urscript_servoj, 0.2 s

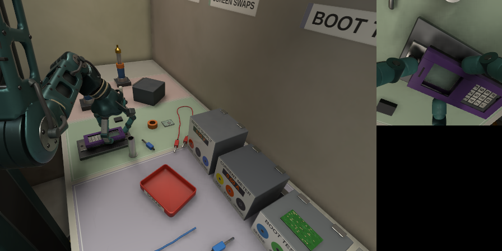R joints -72 -26 122 -38 -83 -108, 196 138 37, 0 0 -100, -100 -1 0, 56, tips 0 -35 146, 32 19 146, -32 19 146. Torso joints 814. Base. Camera 143 -403 468, 43 67 -61, 87 -49 7
servoj([-1.2514, -0.4554, 2.1274, -0.6589, -1.4428, -1.8922])
rq_move(158)
set_thumb([0.000, -0.035, 0.146])
set_index([0.032, 0.019, 0.146])
set_middle([-0.032, 0.019, 0.146])
set_torso([0.814])
set_base([0.000, 0.000, 0.0000])

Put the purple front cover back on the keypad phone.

servoj([-1.2578, -0.4543, 2.1073, -0.6621, -1.4310, -1.8739])
rq_move(184)
set_thumb([0.000, -0.027, 0.144])
set_index([0.017, 0.014, 0.141])
set_middle([-0.018, 0.013, 0.141])
set_base([0.000, 0.000, -0.0002])
